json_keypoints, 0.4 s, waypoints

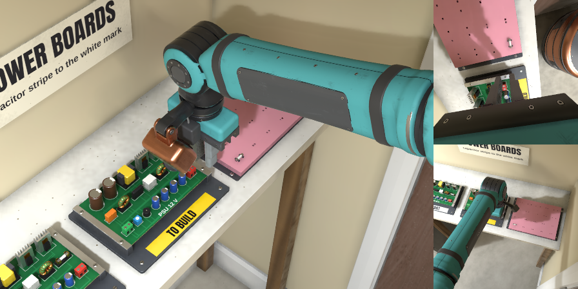R 715 25 47, 1 -7 -100, -99 -14 0, 17. Camera 173 539 873, 48 -48 -73, -68 -73 3
{"arm": {"points": [713.5, 33.9, 166.7, 732.8, 27.6, 47.0, 696.4, 22.6, 47.1]}}

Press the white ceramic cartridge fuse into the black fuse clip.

{"arm": {"points": [710.1, -77.8, 143.5, 721.3, -25.1, 34.7, 685.4, -30.0, 34.7]}}
